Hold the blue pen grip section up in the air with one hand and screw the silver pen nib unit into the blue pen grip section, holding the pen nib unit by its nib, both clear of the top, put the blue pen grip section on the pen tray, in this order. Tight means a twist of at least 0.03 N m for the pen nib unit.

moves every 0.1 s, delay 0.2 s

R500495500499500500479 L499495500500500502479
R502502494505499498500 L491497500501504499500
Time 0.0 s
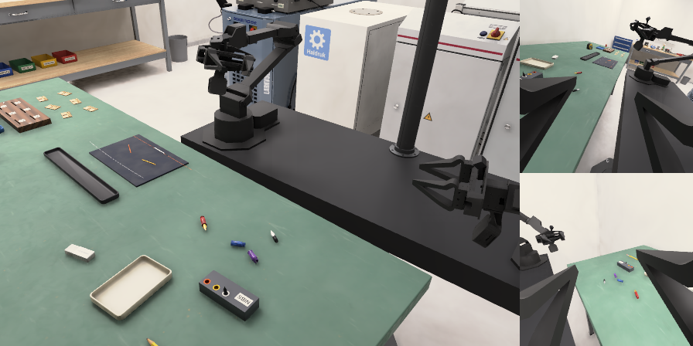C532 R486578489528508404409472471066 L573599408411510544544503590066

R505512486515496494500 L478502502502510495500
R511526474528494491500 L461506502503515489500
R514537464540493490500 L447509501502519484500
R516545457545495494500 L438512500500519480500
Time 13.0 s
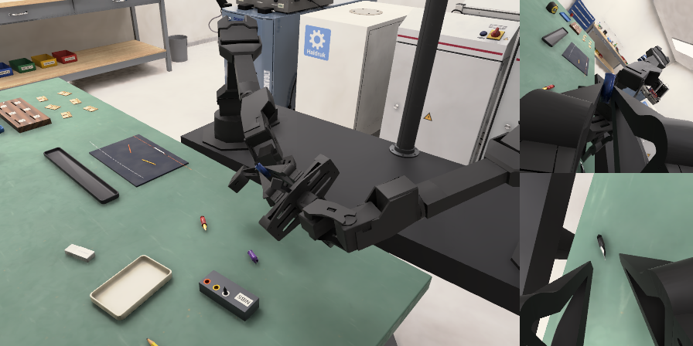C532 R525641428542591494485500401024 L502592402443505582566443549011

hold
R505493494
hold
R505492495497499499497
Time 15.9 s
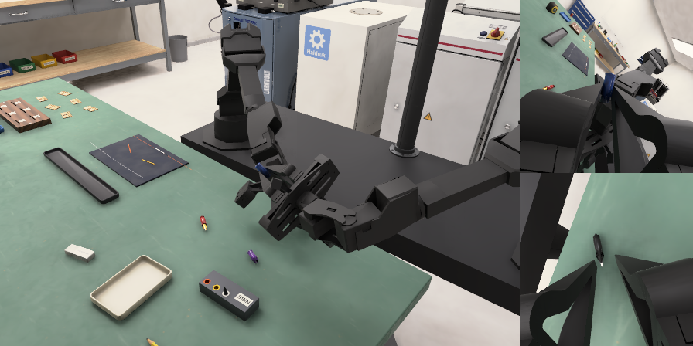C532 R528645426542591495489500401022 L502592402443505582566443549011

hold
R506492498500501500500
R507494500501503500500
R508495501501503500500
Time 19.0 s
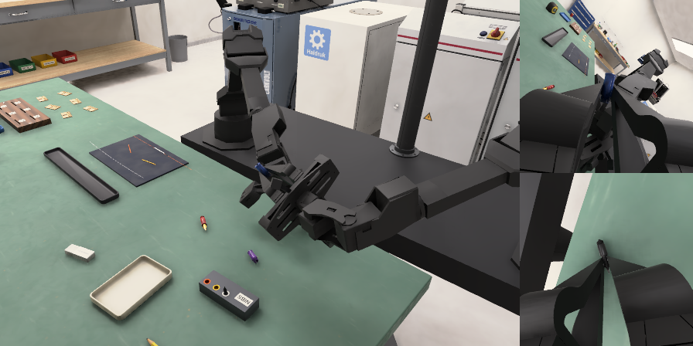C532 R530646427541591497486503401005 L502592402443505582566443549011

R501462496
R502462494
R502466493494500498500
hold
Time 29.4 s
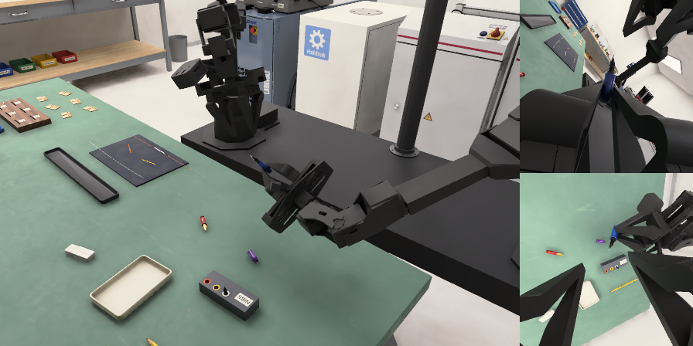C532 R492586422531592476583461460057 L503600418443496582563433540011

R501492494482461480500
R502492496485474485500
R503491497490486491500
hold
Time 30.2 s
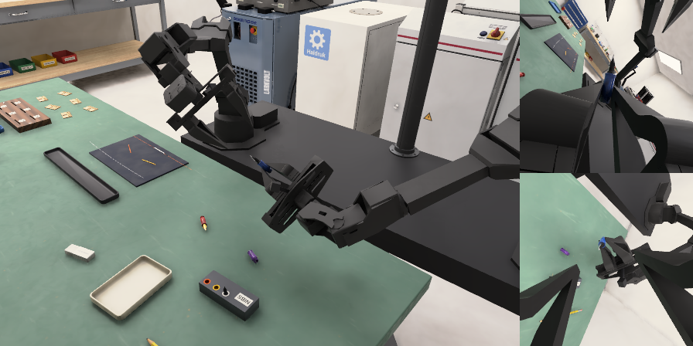C532 R492587420564576487577438512062 L503599418443496582563433540011

R512516498499498494500
R517523497500498494500
R520521497500498494500
R521515498
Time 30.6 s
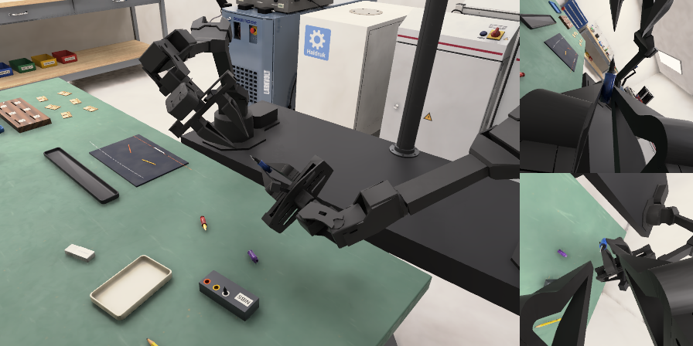C532 R493592419567573488574434513030 L503599418443496582563433540011

R517507499499498497500
hold
hold
hold
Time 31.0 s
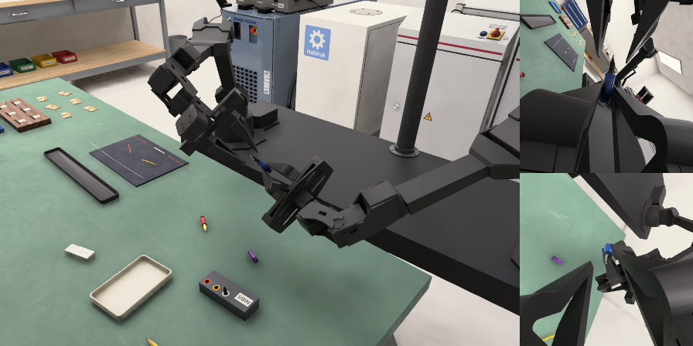C532 R498597419569571490572432513030 L503599418443496582563433540011

R503491498497500498500 L498477498502498504500
R502488496496501498500 L496475496503497505500
R502487495 L495474494503496505500
R501486496496501498500 L495475494503496505500
hold
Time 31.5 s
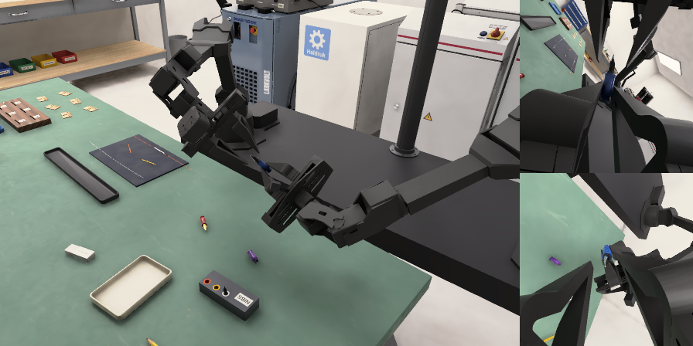C532 R498597418570571489571431513030 L502599417442494581562432539011

R500487497496501499500
hold
R500488498497501499470 L500479498
hold
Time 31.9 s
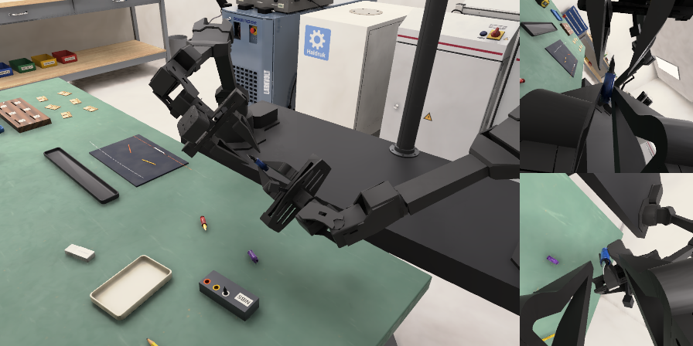C532 R498597418570570488571431513030 L501598416440492580561432539011

hold
hold
R501488499499503499500
R501488499513516496500
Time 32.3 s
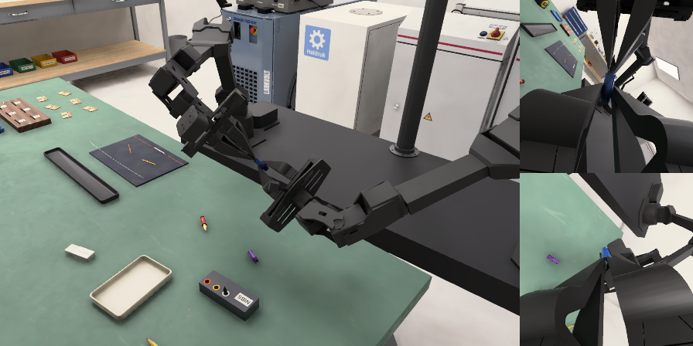C532 R498597417570570488571431513005 L501597416440492580561432539011

R501488499528531493500
R501488499540543491500
R501488499545547490500
R501488499546549490500
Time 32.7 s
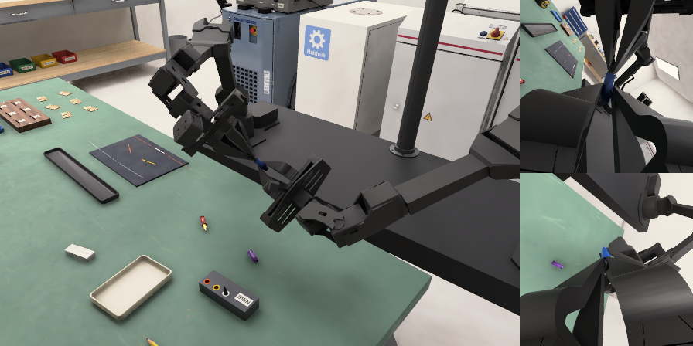C532 R498597417570570487568429484005 L501597416440492580561432539011

R501488500546549490500
R501487500546549490500
R501487500547549490500
R502487500547549490500
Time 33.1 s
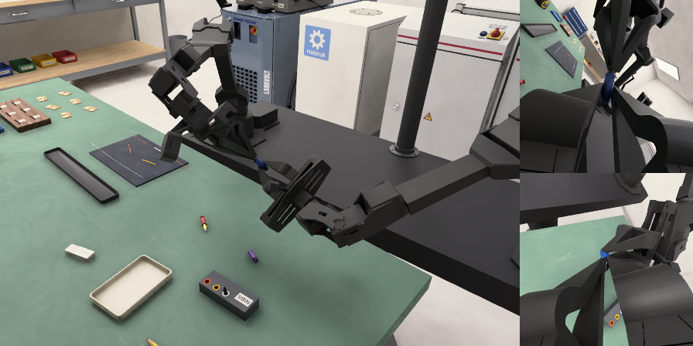C532 R498597417570570487533452419005 L501597416440492580561432539011

R502487500546549490500
R502487499546549490500
R502487499546549490500
R502487500546549490500
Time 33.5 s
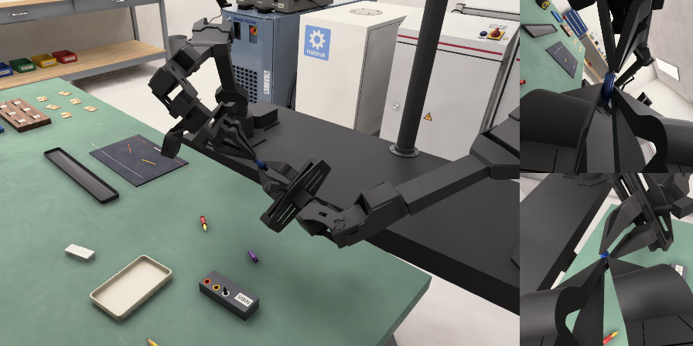C532 R498597417570570487477506403005 L501597416440492580561432540011

R502487500546548490500
R502487500546549490500
R502487500544546490513
R502487500530533493500
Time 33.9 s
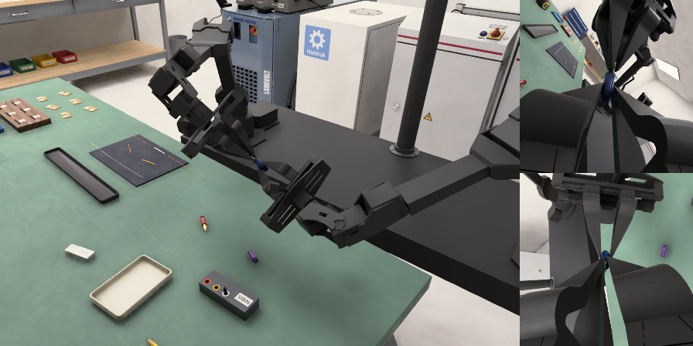C532 R498597417570570487436555447005 L501597415440492579561432540011

R502487500515518496500
hold
R501488500497500500500
R501487500482485502500
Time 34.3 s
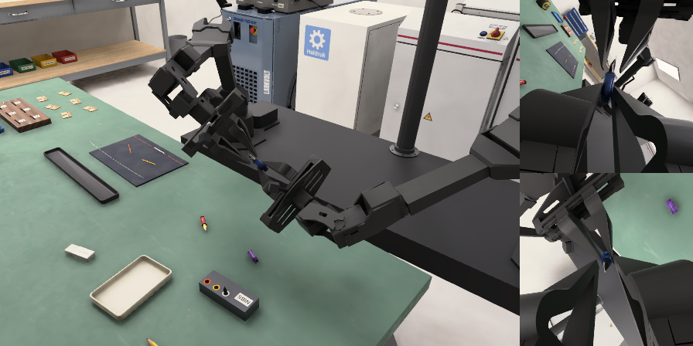C532 R498597417570570487429570494018 L501597415440492579561432540011

R501487500466470505500
R501487500454457508500
R501487499449453509500
R501488499448452509500
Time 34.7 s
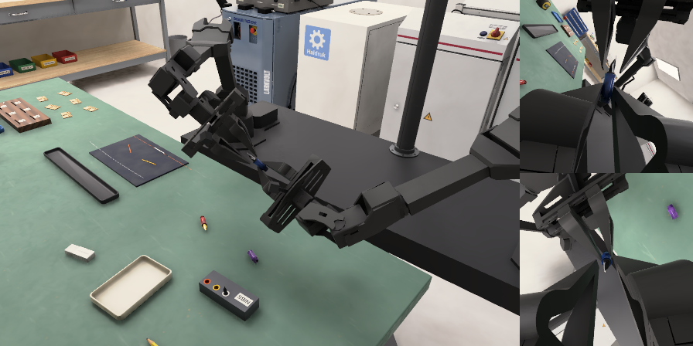C532 R498597417571570487431564468018 L501597415440492579561432540011

R501488499447452509500
R501488499447451509500
R501488499447451509500
R501488500448452509500
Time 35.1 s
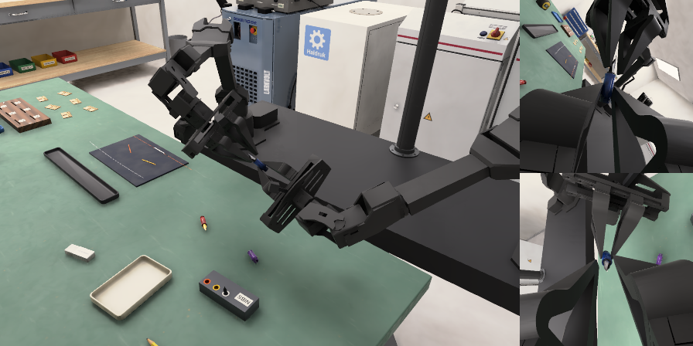C532 R498597417571570487462522410018 L501597415440492579561432540011

R501488500448452509500
R501488500448452509500
R501488500448451509500
R501488500448451509500
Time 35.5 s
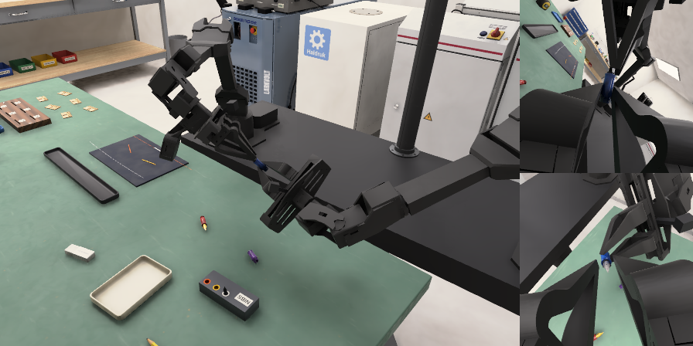C532 R498597417571570487517466407018 L501597415440492579561432540011

R501488500447451509500
R501488499447451509500
R501488499447452509500
R501488499448452509500
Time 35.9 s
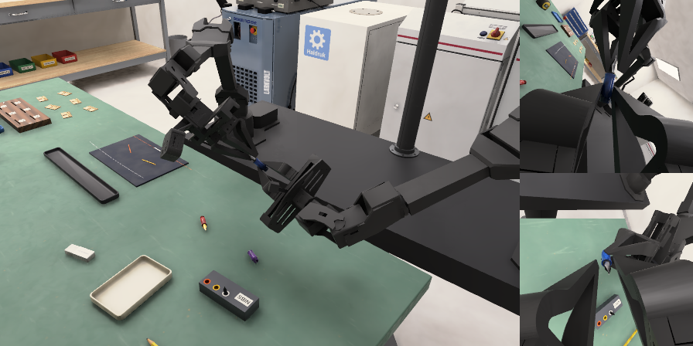C532 R498597417571570487562431462018 L501597416440492579561432540011

R501488499448452509500
R501488500448451509500
R501488500447451509500
R501488500447451509500
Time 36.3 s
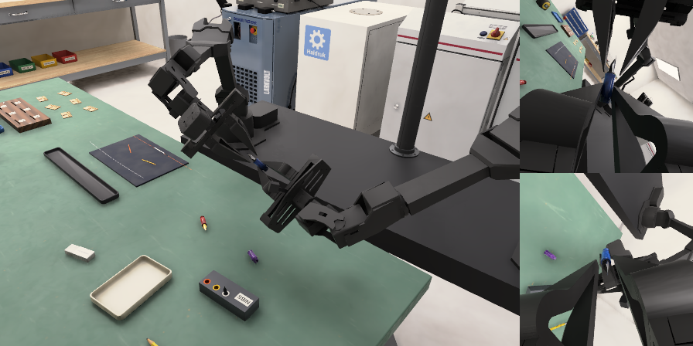C532 R498597417571570487568438539018 L501597416440492579561432540011

R501488499447451509500
R501488499447451509500
R501488499448452509500
R501488499448452509500
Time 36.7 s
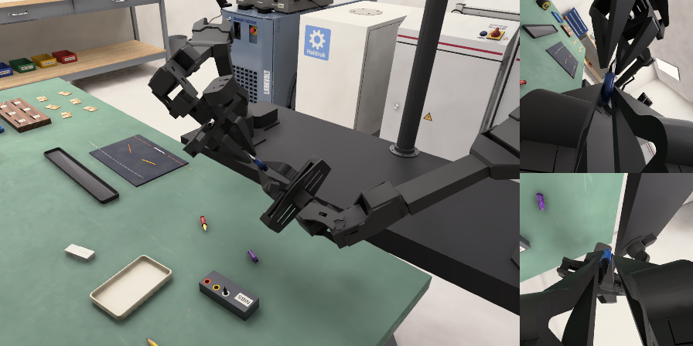C532 R498597417571570487532484593018 L501597416440492579561432540011

R501488499447452509500
R501488499447451509500
R501488499447451509500
R501488500447451509500
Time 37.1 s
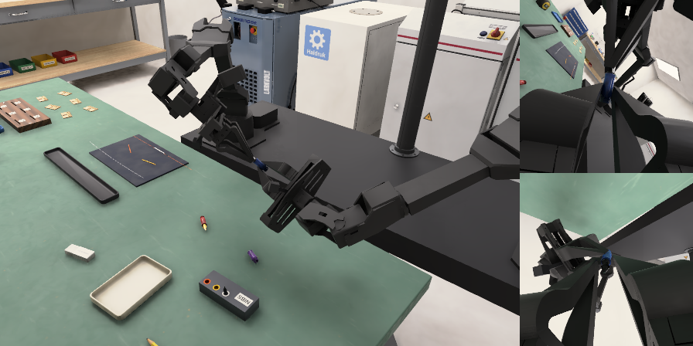C532 R498597417571570487477539589018 L501597416440492579561432540011

R501488500450454509500
R501488500463467506500
hold
hold
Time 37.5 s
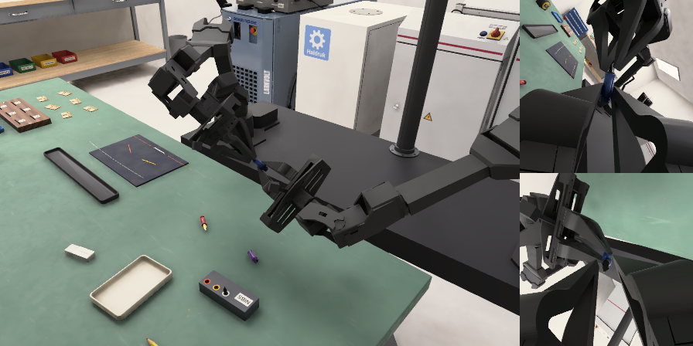C532 R498597417571570487436570532018 L501597416440492579561432540011

hold
R501488500496499500482
hold
hold
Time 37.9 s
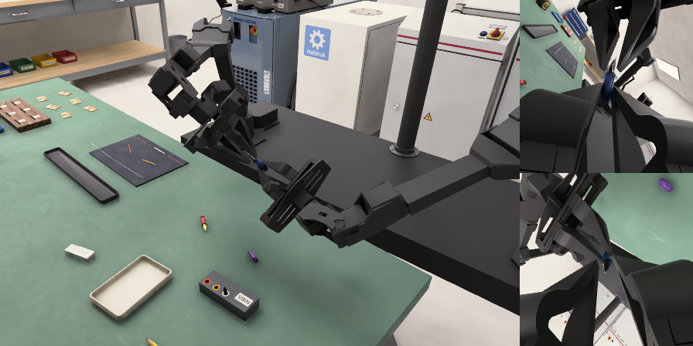C532 R498597417571570487433572519018 L501597416440492579561432540011

hold
R501488500505508498500
R501488500521523495500
R501488500535537492500
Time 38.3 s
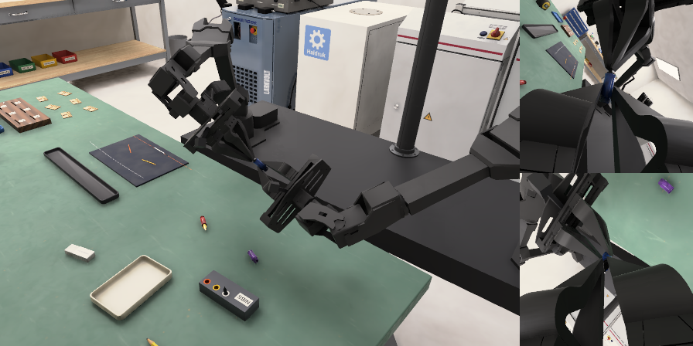C532 R498597417571570487433572519005 L501597416440492579561432540011

R501488500543545491500
R501488500546548490500
R501488500547549490500
R501487500547549490500
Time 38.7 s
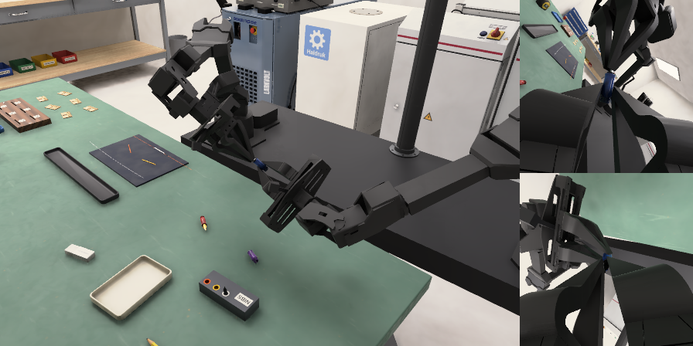C532 R498597417570570487456557569005 L501597416440492579561432540011

R501487500546549490500
R502487500546548490500
R502487499546549490500
R502487499546549490500
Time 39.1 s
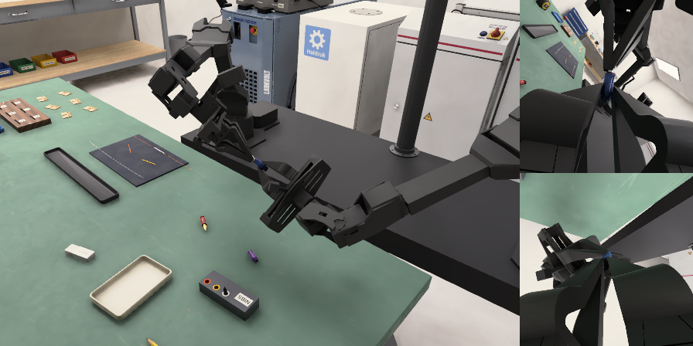C532 R498597417570570487510508599005 L501597415440492579561432540011

R502487499546549490500
R502487499546549490500
R502487499546549490500
R502487499546549490500
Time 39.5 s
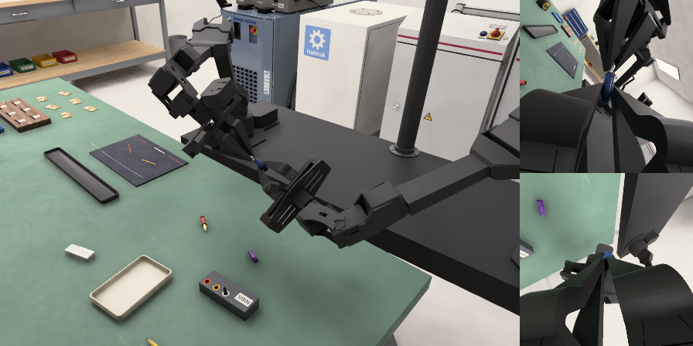C532 R498597417570570487558454567005 L501597415440492579561432540011

R502487499546549490500
R502487499546549490500
R502487499546548490500
R502487499546548490500
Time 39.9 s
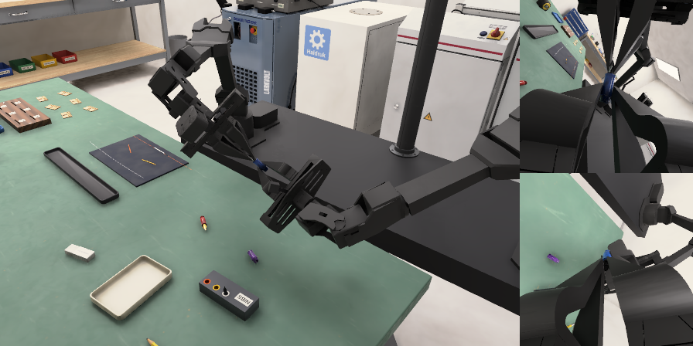C532 R498597417570570487570429494005 L501597415440492579561432540011

R502487499546548490500
R502487499546549490500
R502487499546549490500
R502487499546549490500
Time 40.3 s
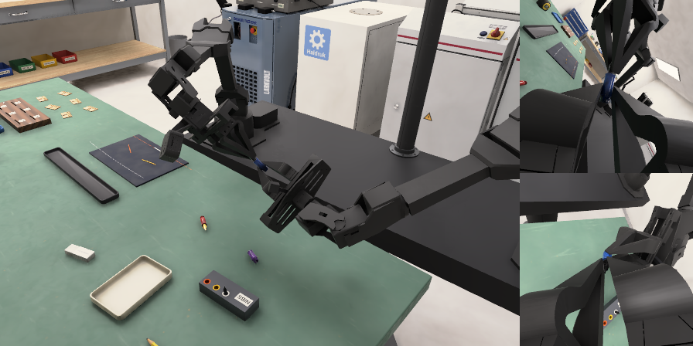C532 R498597417570570488539447424005 L501597415440492579561432540011

R502487499546548490500
R502487499546549490500
R501488499546548490500
R501488499546549490500
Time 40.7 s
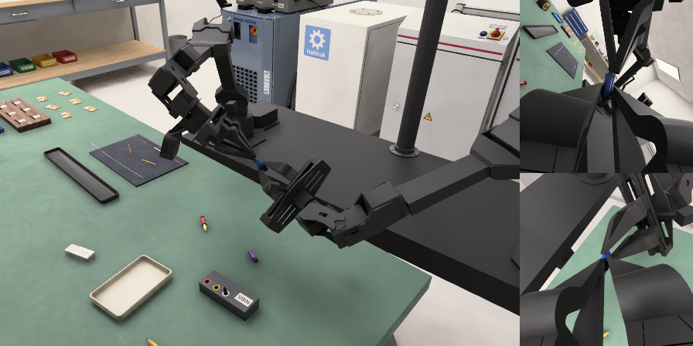C532 R498597417570570488484499401005 L501597415440492579561432540011

R501488500546549490500
R501488500546549490500
R502488500546549490500
R501487500538540492513
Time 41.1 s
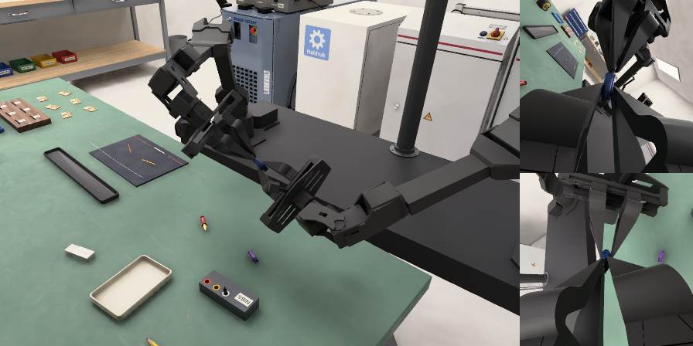C532 R498597417571570487439550439005 L501597415439492579561432540011

R501487500523525495500
hold
R501487500501504499500
R501487499489493501500
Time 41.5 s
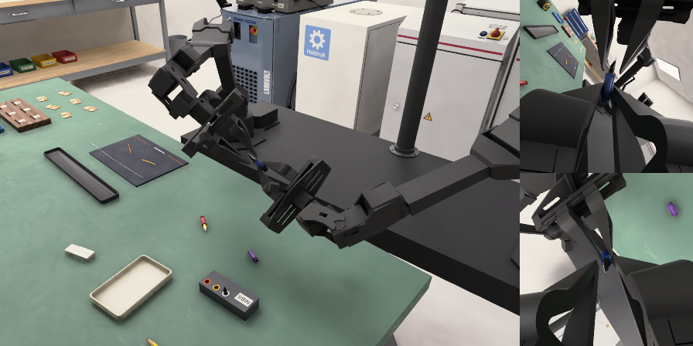C532 R498597417571570488429570493018 L501597415439492579561432540011

R501488499474478504500
R501488499459463507500
R501487500451455509500
R501487500448452509500
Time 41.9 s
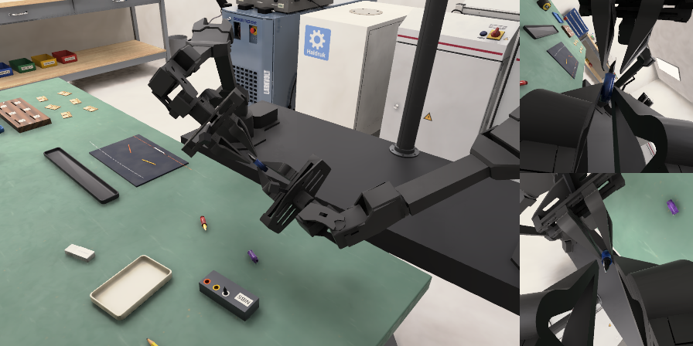C532 R498597417571570487430567476018 L501597415439492579561432540011

R501488500447452509500
R501488500447451509500
R501488500448451509500
R501487500448451509500
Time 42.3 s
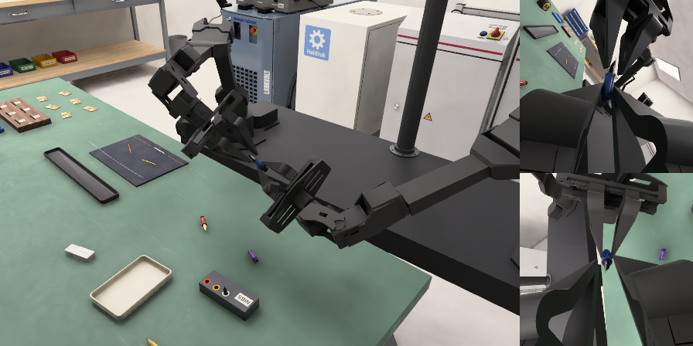C532 R498597417571570487456529415018 L501597415439492579561432540011

R501487500448451509500
R501487499447452509500
R501488499447452509500
R501488499447452509500
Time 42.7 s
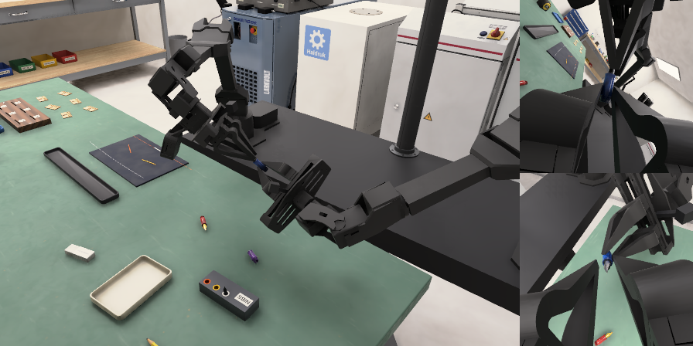C532 R498597417571570488510473404018 L501597415439492579561432540011

R501488500448451509500
R501488500448451509500
R501488500448451509500
R501488500447451509500
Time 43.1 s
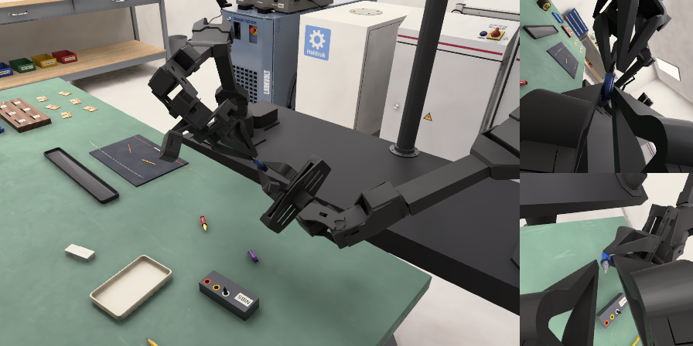C532 R498597417571570487557433452018 L501597415439492579561432540011

R501488499447451509500
R501488500447452509500
R501488500447452509500
R501488500447452509500
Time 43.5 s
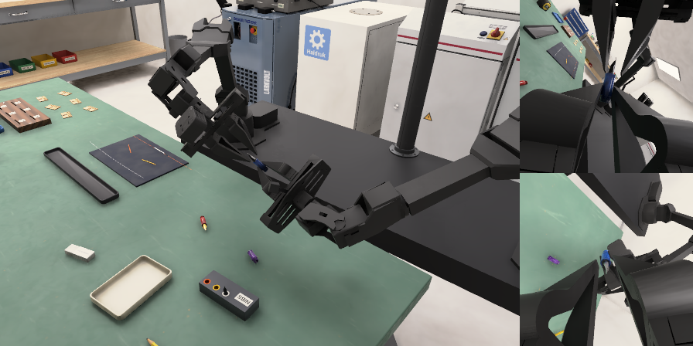C532 R498597417571570488570435530018 L501597415440492579561432540011

R501488501448451509500
R501487501448451509500
R501487501448451509500
R501487500447452509500
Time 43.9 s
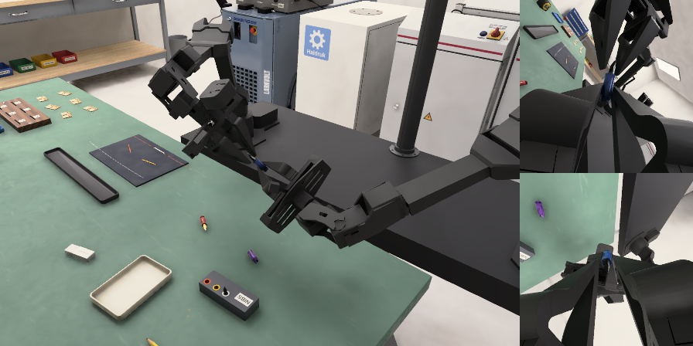C532 R498597417571570487539477589018 L501597415440492579561432540011

R501487499447452509500
R501487499447452509500
R501487500448451509500
R501487500447451509500
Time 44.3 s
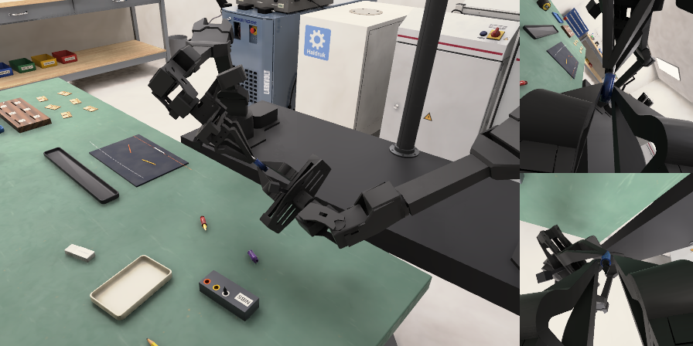C532 R498597417571570487484533593018 L501597415440492579561432540011

R501487500447451509500
R501487499455460508500
R501487499471475505500
hold
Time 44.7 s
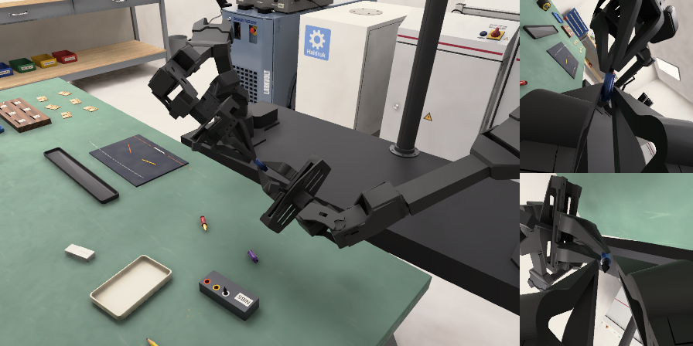C532 R498597417571570488439569540018 L501597415440492579561432540011

hold
R501487501497499500500 L500481500499500505500
R501488502499500499500 L500482499498499505500
R500488502499500499482 L499482498
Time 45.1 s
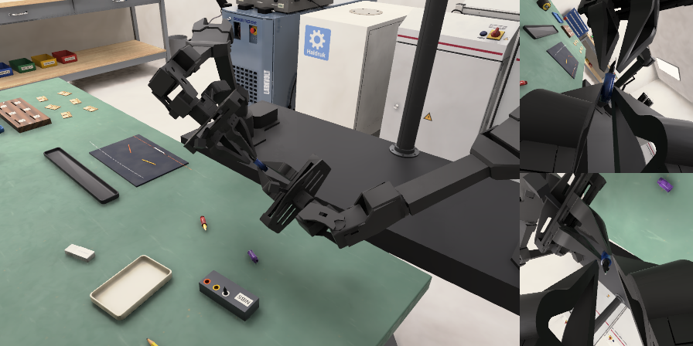C532 R498597417571570487433571520018 L501597415440492579561432540011

hold
R500488500
hold
R500488500506509498500
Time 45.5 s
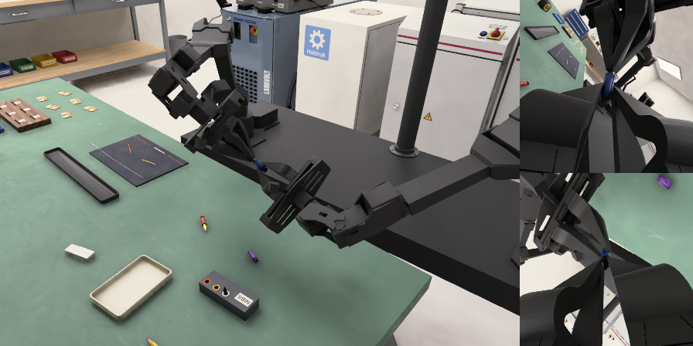C532 R498597418571570489433571521005 L500597415439493579561433541011

R500488500521524495500
R500488499535538493500
R500488500543546492500
R500488500546548491500
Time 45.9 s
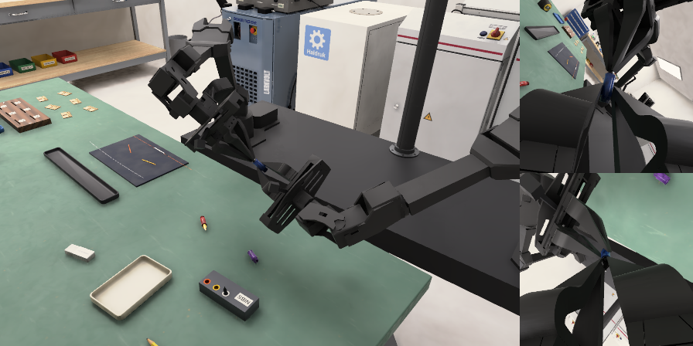C532 R498597418571570488439568540005 L500598415439493579561433541011

R500489500547549491500
R499489500547549491500
R499489500547548491500 L500480498
R499489500547548491500
